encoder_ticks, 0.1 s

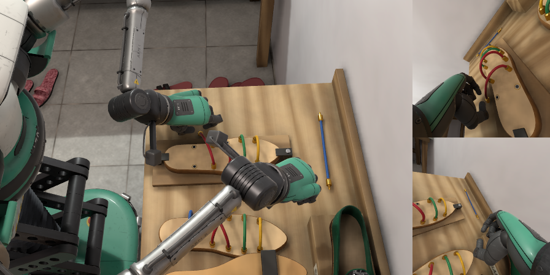R joints 127 43 -106 87 104 -55 6, 627 -127 994, 0 0 -100, 80 60 0, 8, tips 18 31 106, 18 63 108, 6 43 74, -10 40 66, -22 39 59. L joints 122 28 -105 124 60 -102 101, 467 77 910, 8 29 -95, -97 -20 -14, 7, tips 17 -31 106, 18 -63 108, 7 -43 74, -10 -40 66, -22 -39 60. Torso joints 170. Base. Camera 511 -521 1813, -3 54 -84, 100 0 -3
3496,2535,842,3037,3227,1419,2120,8,18,31,106,18,63,108,6,43,74,-10,40,66,-22,39,59,3432,2371,852,3464,2736,891,3194,7,17,-31,106,18,-63,108,7,-43,74,-10,-40,66,-22,-39,60,170,0,0,2048

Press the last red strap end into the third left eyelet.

3496,2535,842,3037,3227,1419,2120,8,17,30,106,18,63,108,6,43,74,-10,40,66,-21,40,59,3422,2353,846,3451,2729,889,3200,7,17,-31,106,18,-63,108,6,-43,74,-10,-40,66,-21,-39,60,169,0,0,2048
